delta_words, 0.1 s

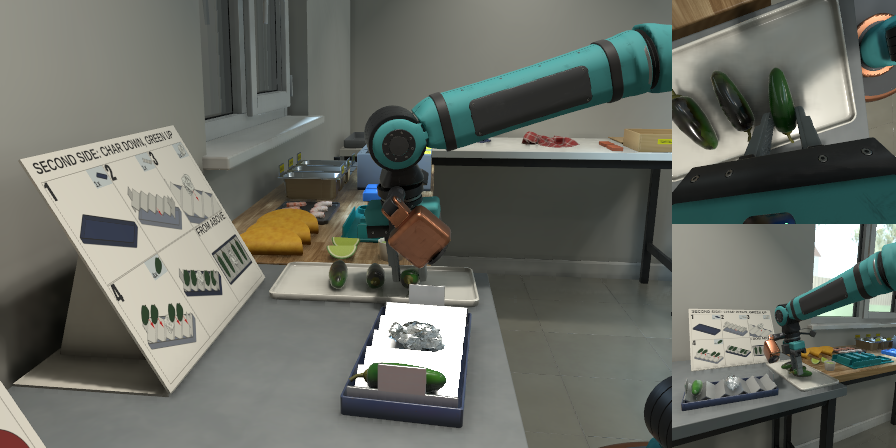R 116 322 1010, 13 98 15, 97 -10 -23, 32. Camera 359, 0 23 97, 100 1 0

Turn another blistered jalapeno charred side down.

R left 1 down 9 near 3 tipnear 1 cw 1 tipright 4 open 15
